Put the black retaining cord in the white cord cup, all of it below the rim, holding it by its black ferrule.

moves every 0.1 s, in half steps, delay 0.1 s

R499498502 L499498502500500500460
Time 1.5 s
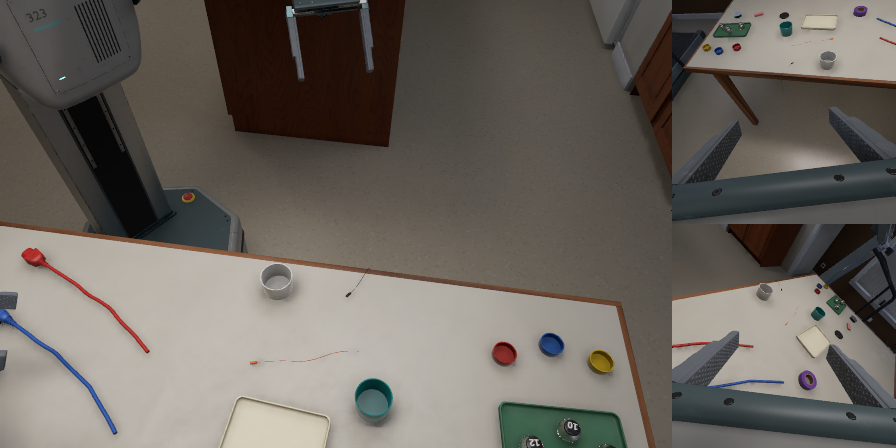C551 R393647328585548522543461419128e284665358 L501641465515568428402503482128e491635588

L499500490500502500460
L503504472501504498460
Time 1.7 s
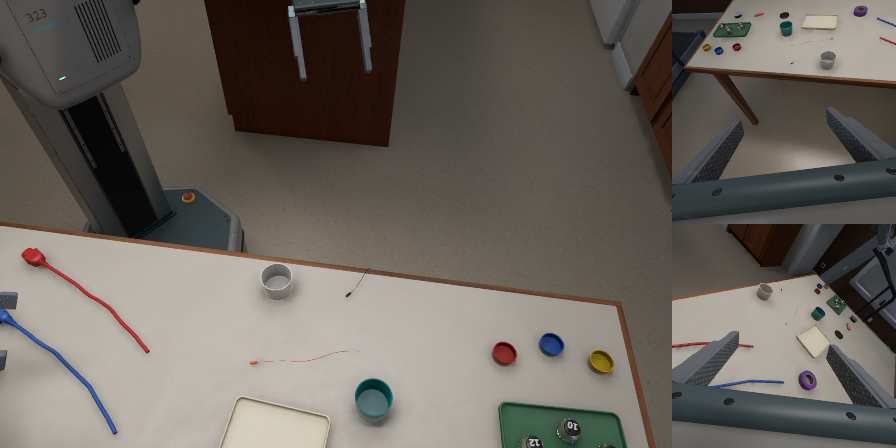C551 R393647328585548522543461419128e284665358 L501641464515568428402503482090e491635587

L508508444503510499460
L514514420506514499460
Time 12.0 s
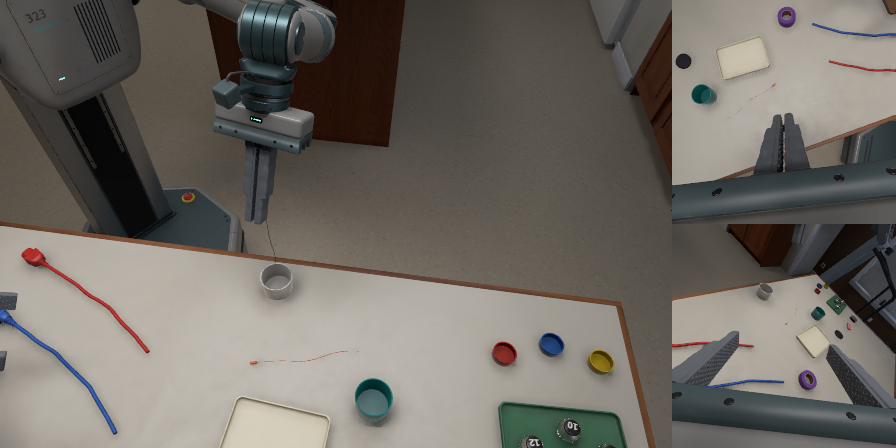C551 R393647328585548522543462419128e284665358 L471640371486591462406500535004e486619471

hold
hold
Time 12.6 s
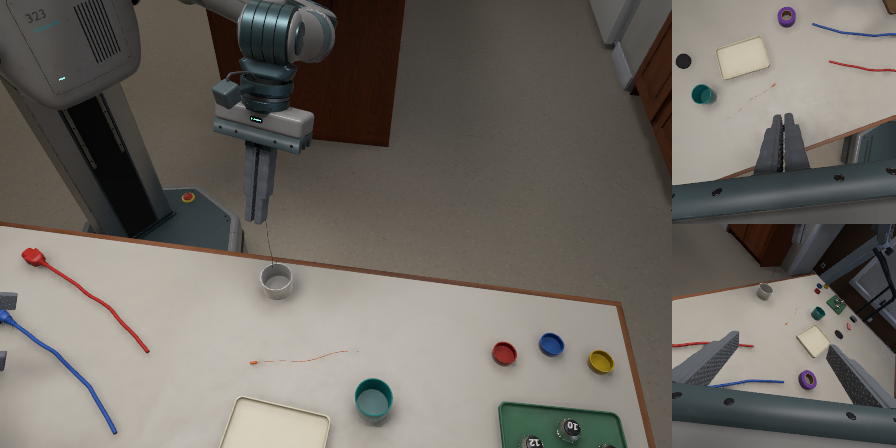C551 R393647328585548523543462419128e284665358 L471640371486591462406500535004e486619471

hold
hold
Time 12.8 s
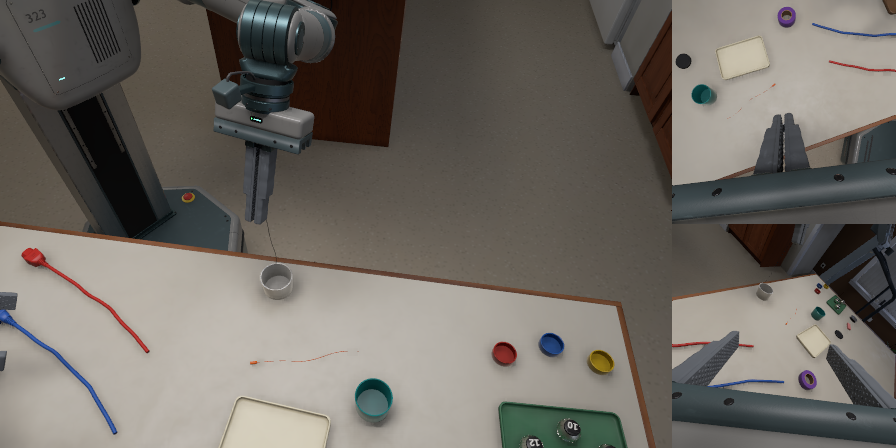C551 R393647328585548522543462419128e284665358 L471640371486591462406500535004e486619471

hold
hold
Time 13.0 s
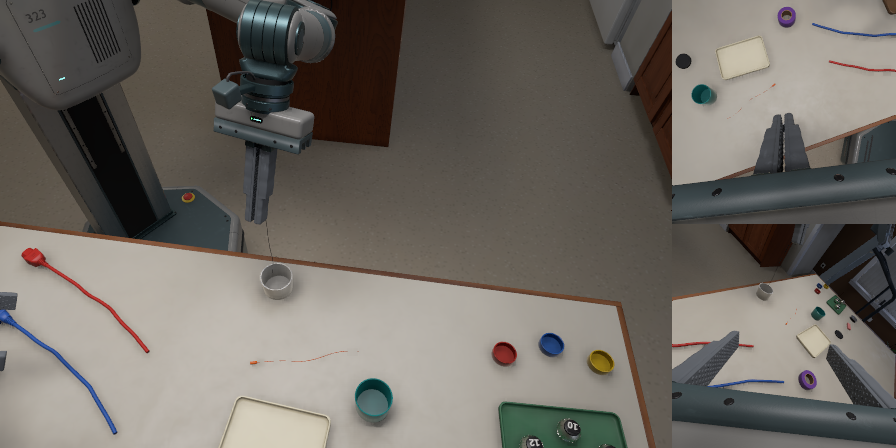C551 R393647328585548523543462419128e284665358 L471640371486591462406500535004e486619471

hold
hold
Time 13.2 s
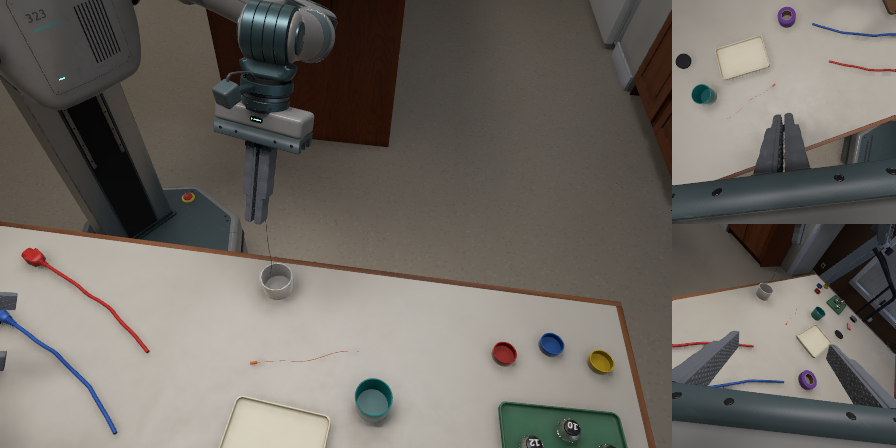C551 R393647328585548523543462419128e284665358 L471640371486591462406500535004e486619471

hold
hold
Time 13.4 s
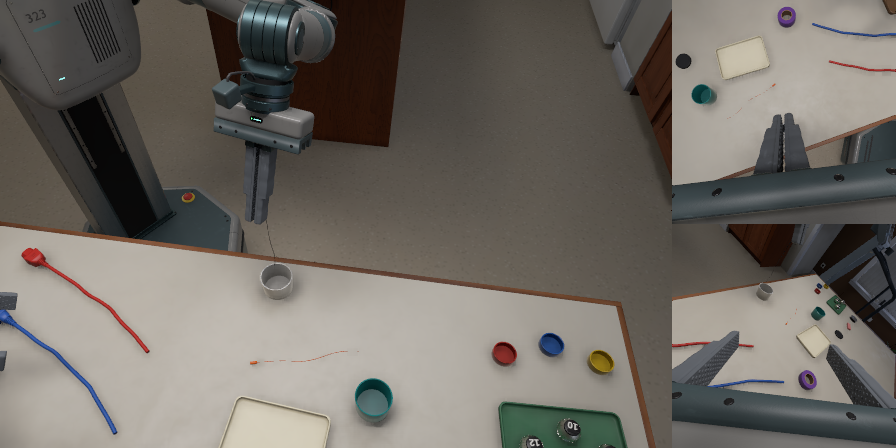C551 R393647328585548523543462419128e284665358 L471640371486591462406500535004e486619471

hold
hold
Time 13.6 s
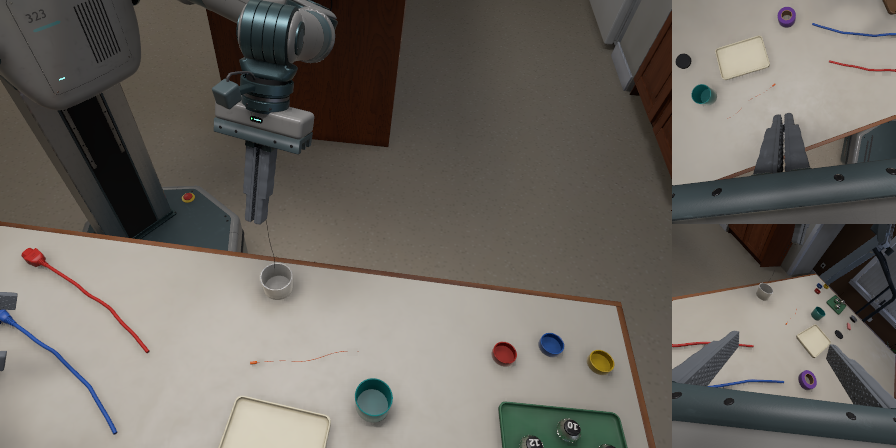C551 R393647328585548523543462419128e284665358 L471640371486591462406500535004e486619471

hold
hold
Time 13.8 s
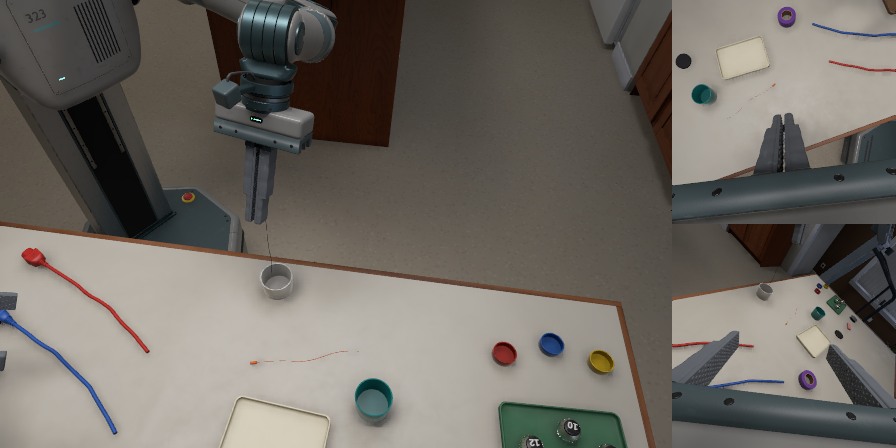C551 R393647328585548523543462419128e284665358 L471640371486591462406500535004e486619471

hold
hold
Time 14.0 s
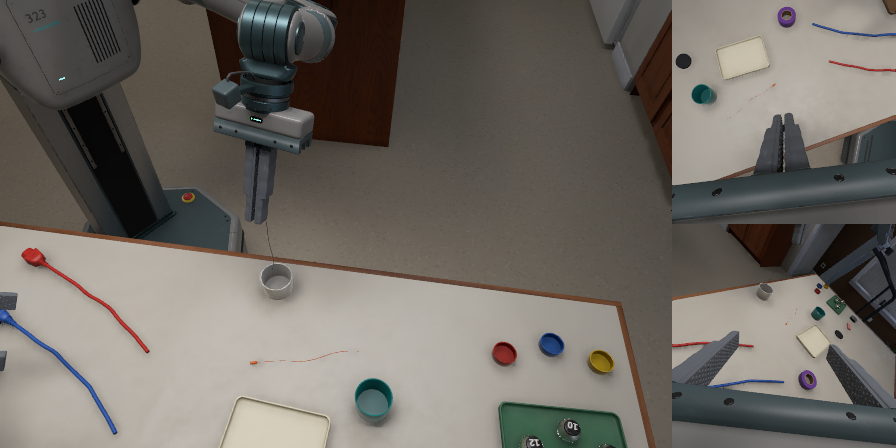C551 R393647328585548523543462419128e284665358 L471640371486591462406500535004e486619471

L501516503
L500536507
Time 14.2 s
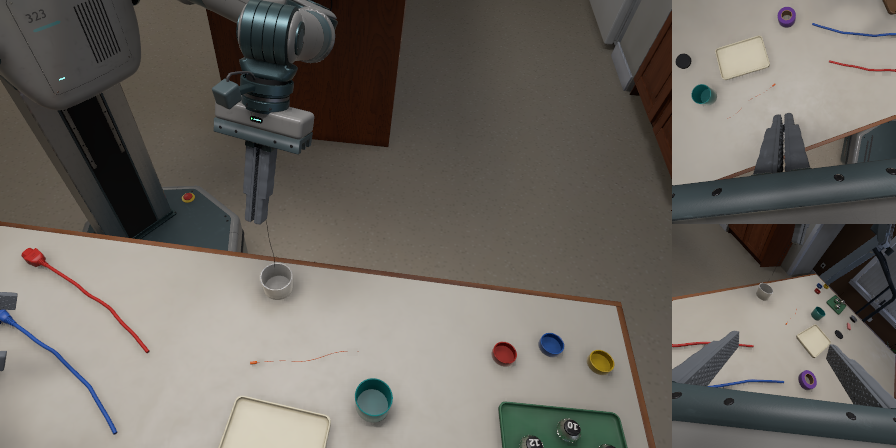C551 R393647328585548523543462419128e284665358 L471640371486591462406500535004e486619471

L500558519501500498500
L506568529504500498500
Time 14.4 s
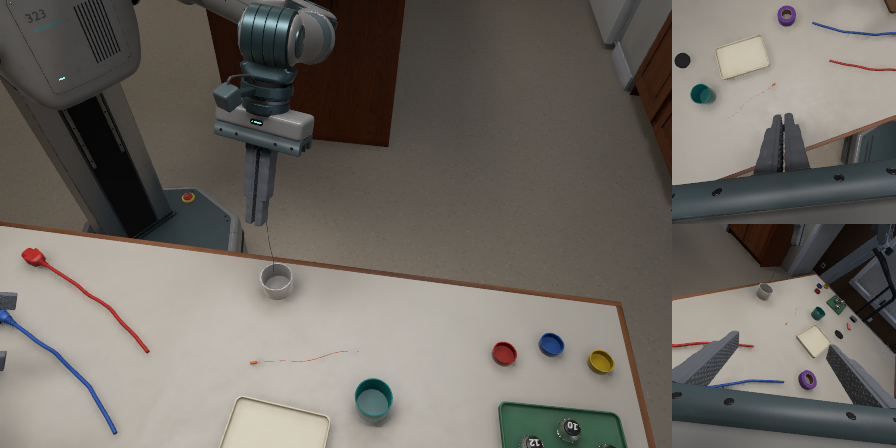C551 R393647328585548523543461419128e284665358 L471642371486591462406500535004e486620472

L519574526507500497500
L533578511512500496500
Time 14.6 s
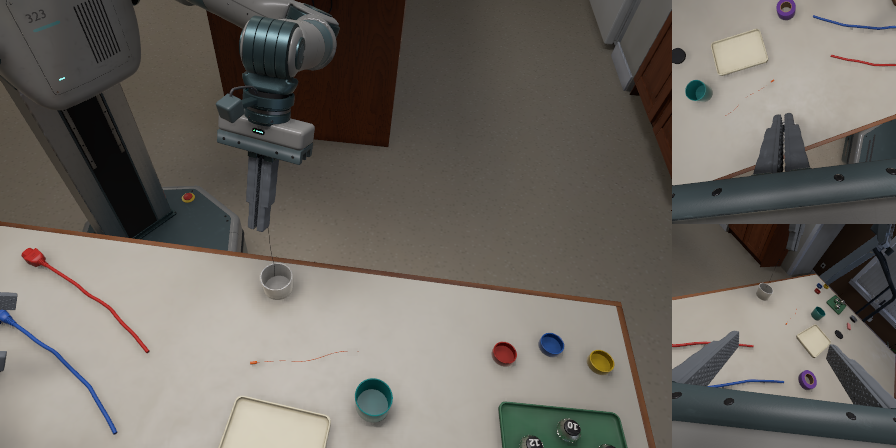C551 R393647328585548523543462419128e284665358 L471648373486592463406500535004e487624474

L530580490518500494500
L516580474519500493500
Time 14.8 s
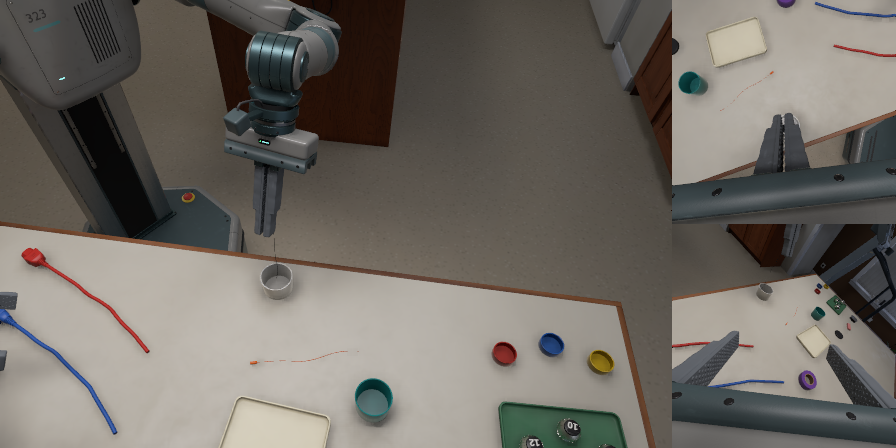C551 R393647328585548523543461419128e284665358 L474654374487593465406500535004e488627475

L492580474520500491500
L473580486520500491500e457522452
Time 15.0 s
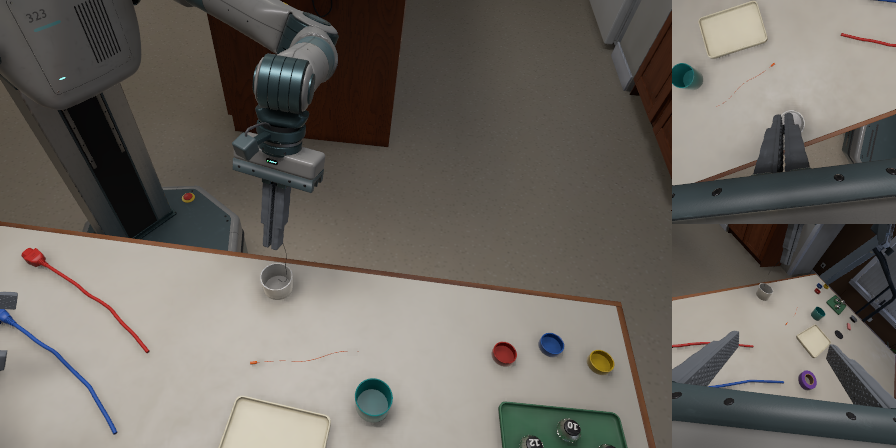C551 R393647328585548522543462419128e284665358 L476663371489595472406499535004e484628470

L462580512517500492500
L466580533516500493500
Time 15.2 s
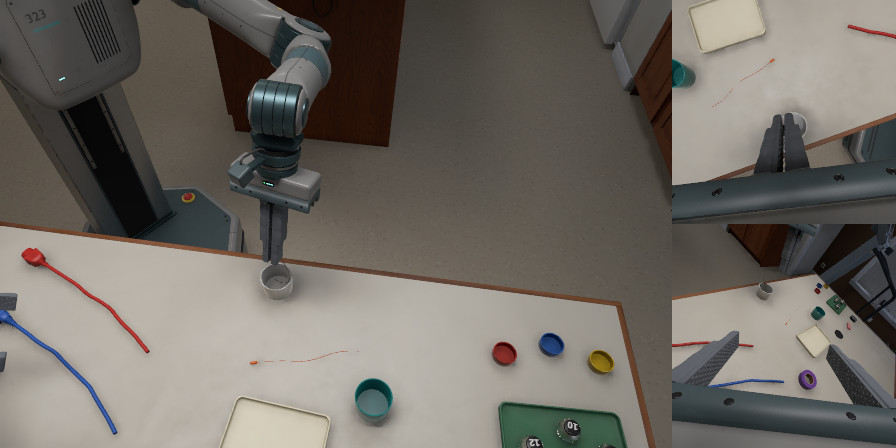C551 R393647328585548522543462418128e284665358 L473669370491597477406500535004e481630467

L487578541510500495500
L512578538508500498500
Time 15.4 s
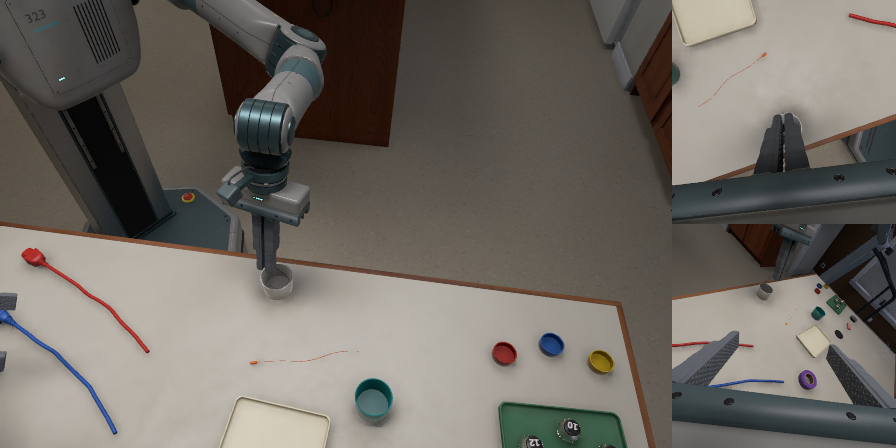C551 R393647328585548523543462419128e284665358 L471674372493598480406500535004e481632467

L522576521
L520572505
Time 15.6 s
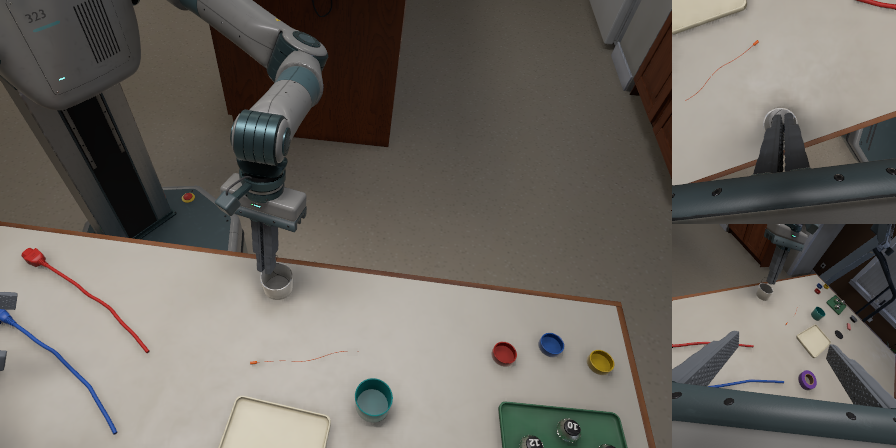C551 R393647328585548523543461419128e284665358 L472682375494598483406500535004e482637470

L511564497
L506554499
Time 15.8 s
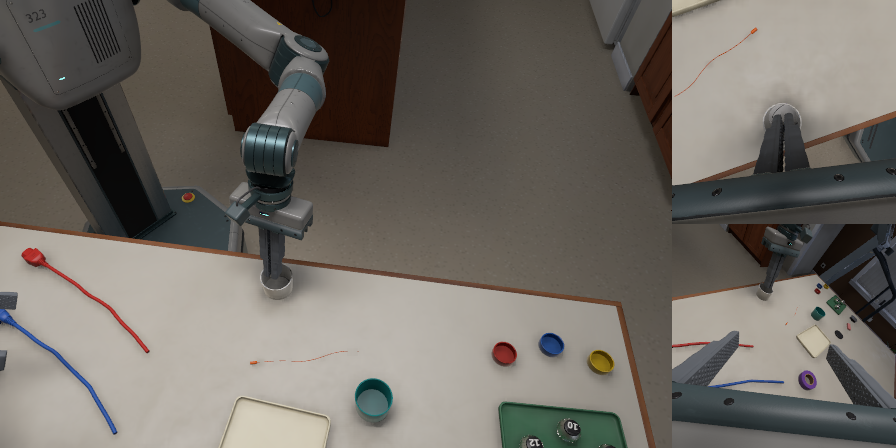C551 R393647328585548522543461419128e284665358 L473688376493599484406499535004e481639470

L502542501
L501532503
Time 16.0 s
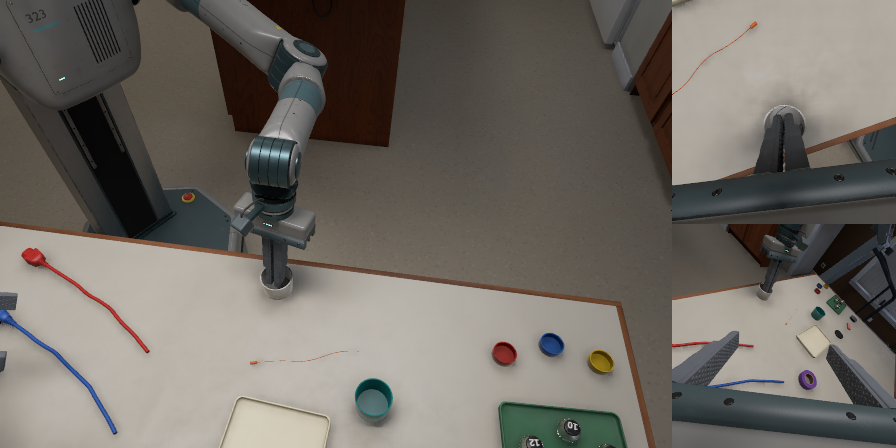C551 R393647328585548522543462418128e284665358 L474693375493599484407500535004e481642470

L501518503
hold
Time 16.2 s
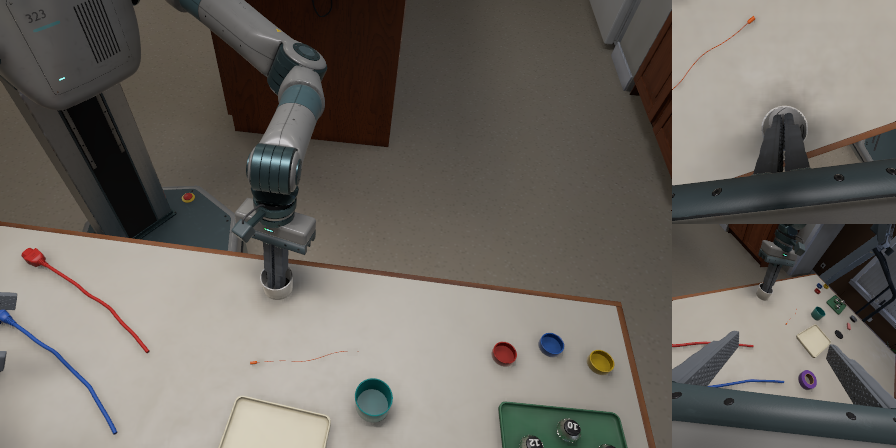C551 R393647328585548522543462419128e284665358 L474695375494599484406500535004e480642470

hold
hold
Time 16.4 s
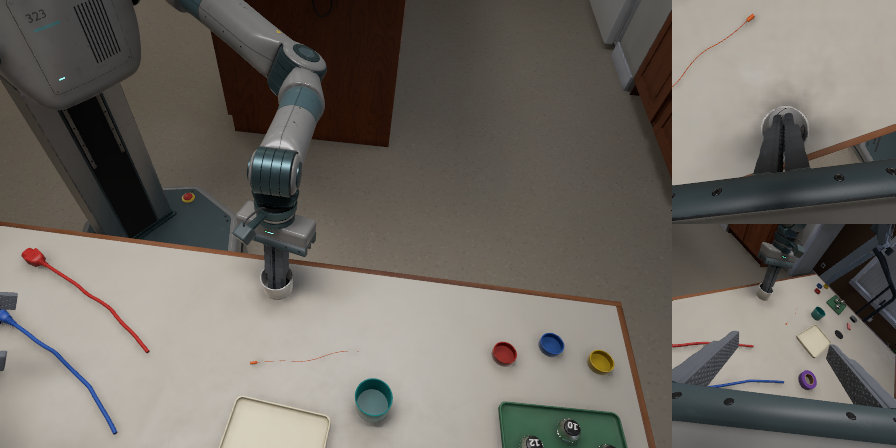C551 R393647328585548523543462419128e284665358 L474696375494598484406500535004e480643470

hold
L501498503500500500510
L501498503500500500509
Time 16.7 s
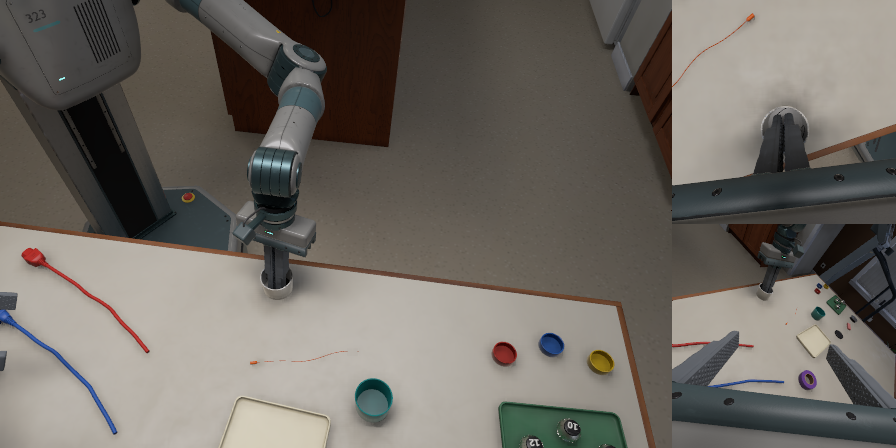C551 R393647328585548523543462419128e284665358 L474696375494598484406500535008e480643471

hold
hold
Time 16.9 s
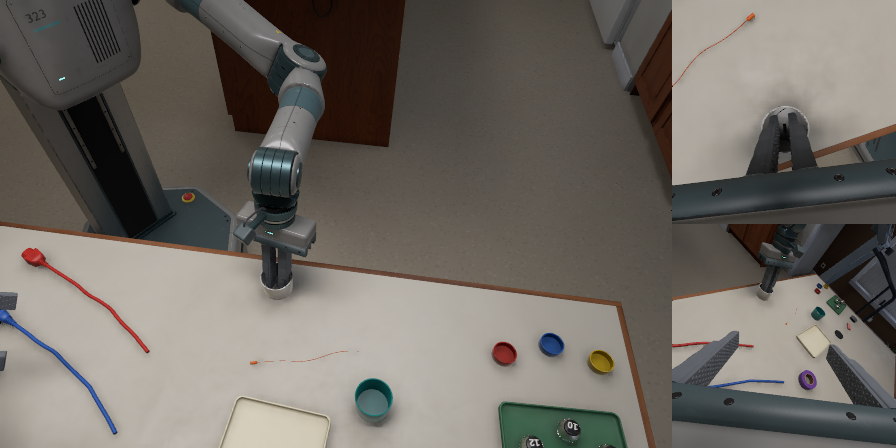C551 R393647328585548523543462419128e284665358 L474696375494599484406500535014e480643470

L498486503
L498466503
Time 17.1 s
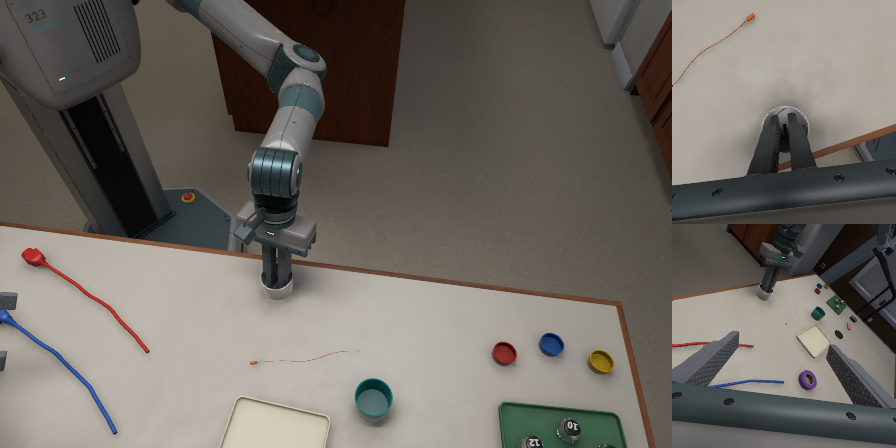C551 R393647328585548523543462419128e284665358 L474696375494599484406500535013e480643470

L500438504498500499500
L500410504496500500500
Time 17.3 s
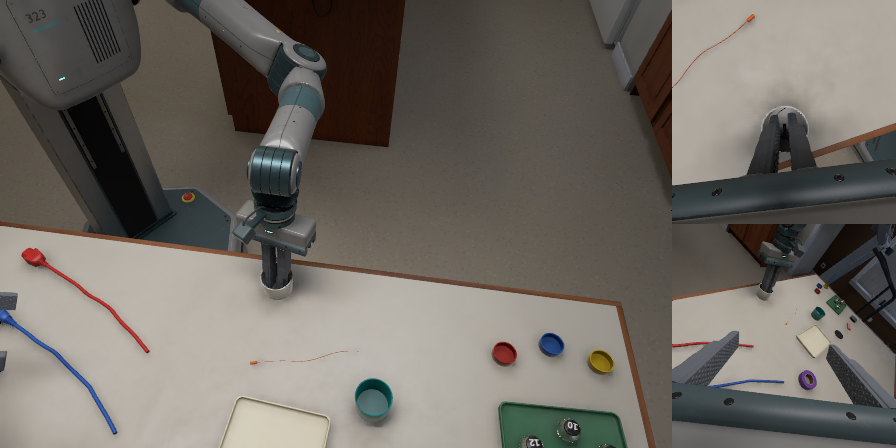C551 R393647328585548523543462419128e284665358 L474694375494599484406500535013e481641470

L504390509489500503500e520462513
L506380520479500508500e535474535
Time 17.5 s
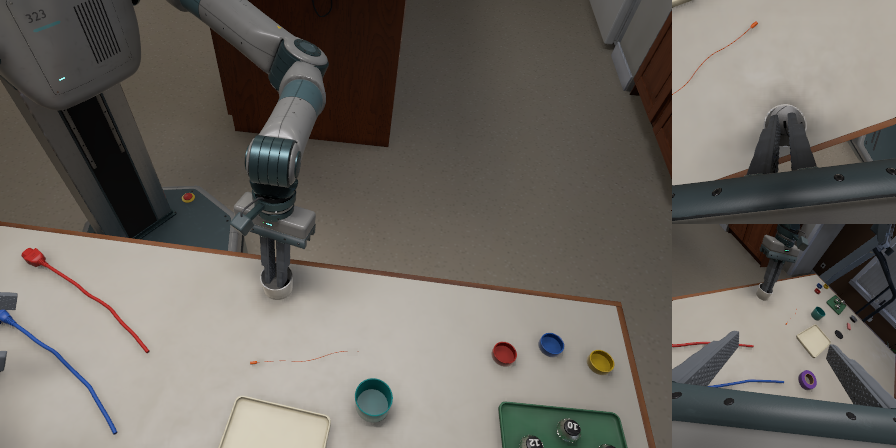C551 R393647328585548523543462419128e284665358 L474689375494598483406500535013e482639470

L511384535469500512500
L519398554463500515500
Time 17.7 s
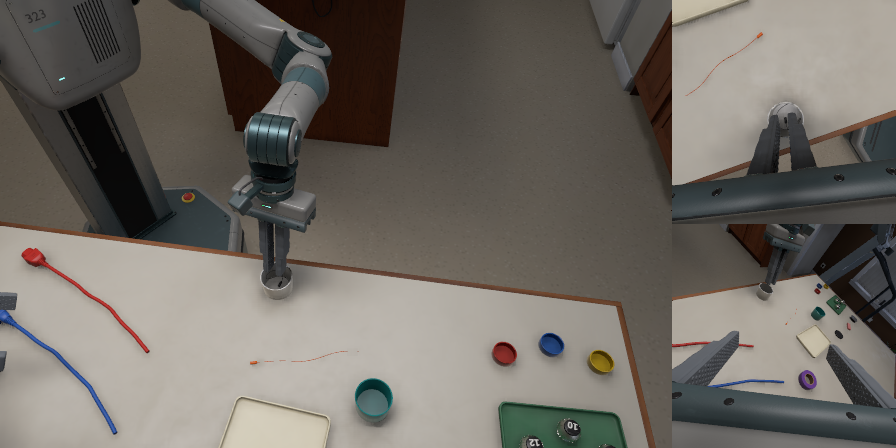C551 R393647328585548523543462419128e284665358 L474679376493597479406501535013e484636473

L525418567462500516500
L529436579466500514500
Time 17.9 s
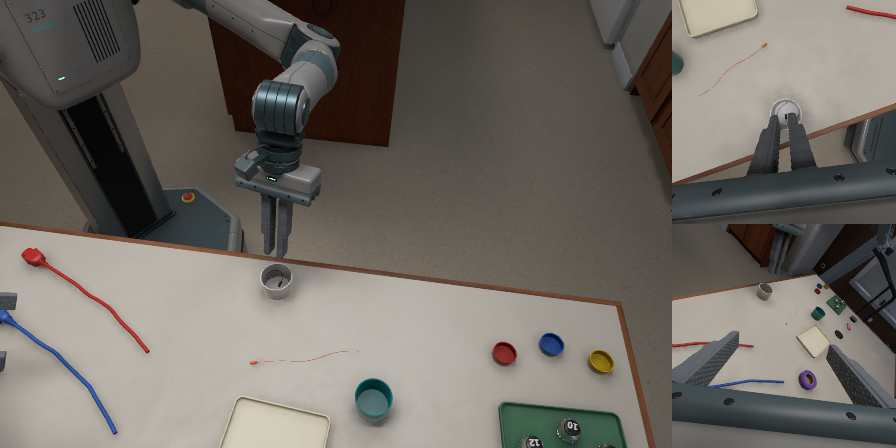C551 R393647328585548523543462419128e284665358 L475671379490595469406501535013e489636480

L528452576475500510500
L523466566486500508500
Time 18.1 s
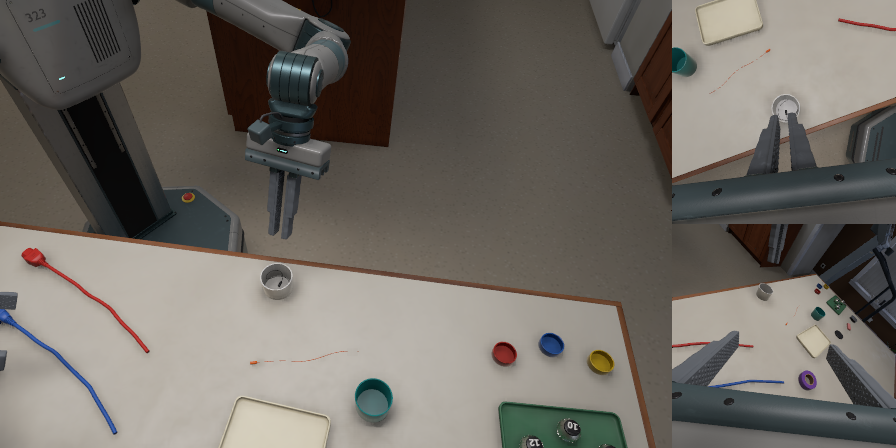C551 R393647328585548523543461419128e284665358 L478665385486590460406501535013e494639490

L515478544
L508488526498502503500
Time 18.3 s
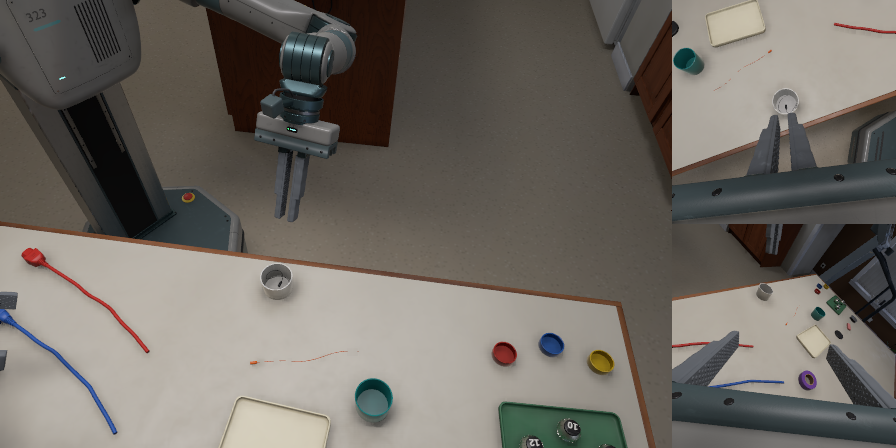C551 R393647328585548523543461419128e284665358 L480662391484588454406501535013e497641498

hold
hold
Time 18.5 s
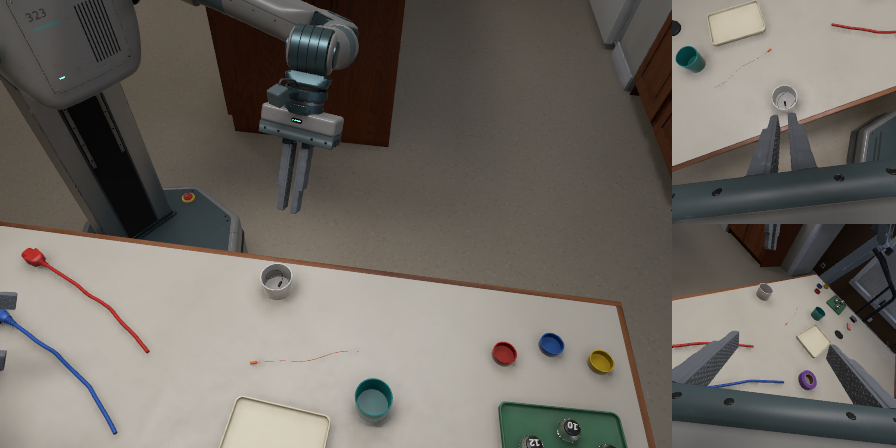C551 R393647328585548523543462419128e284665358 L481660394483587454406500535013e498641500

L500498504500500500500
hold
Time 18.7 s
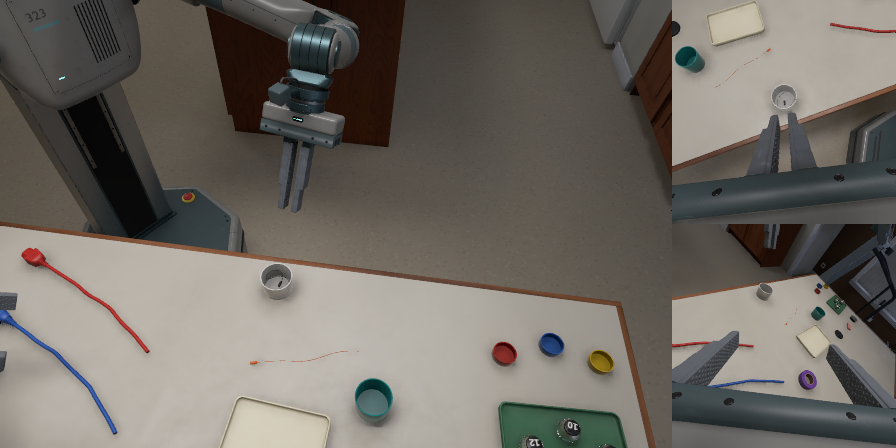C551 R393647328585548523543462419128e284665358 L481660394483587454406500535013e498641501

hold
hold
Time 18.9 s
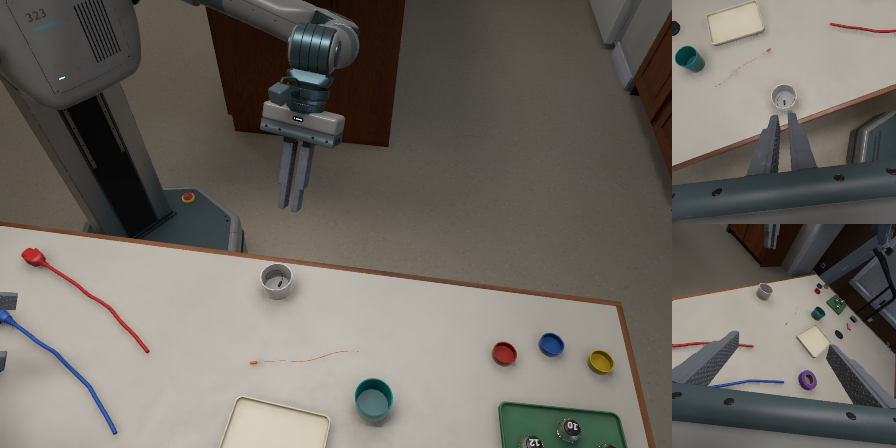C551 R393647328585548523543462419128e284665358 L481660394483587454406500535013e498641501

hold
hold
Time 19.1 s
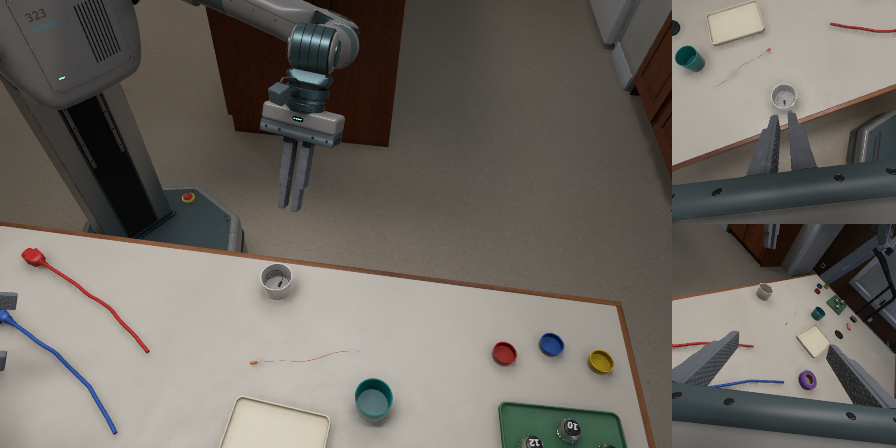C551 R393647328585548523543462419128e284665358 L481660394483587454406500535013e498641501

hold
hold
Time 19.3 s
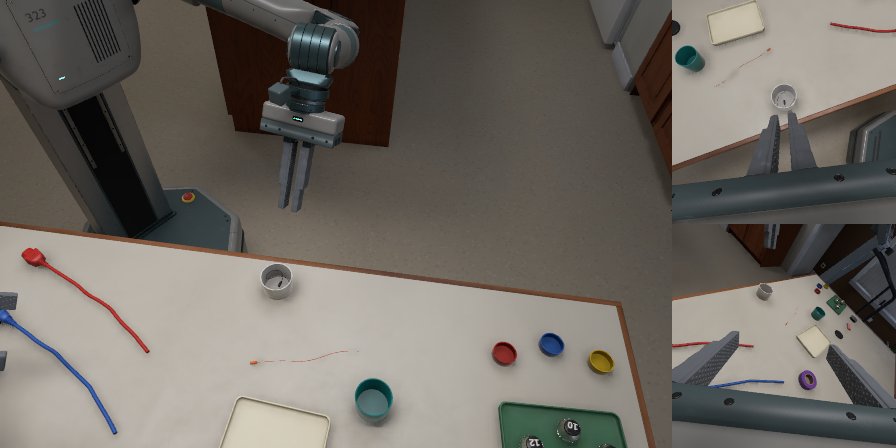C551 R393647328585548523543462419128e284665358 L481660394483587454406500535013e498641501

done
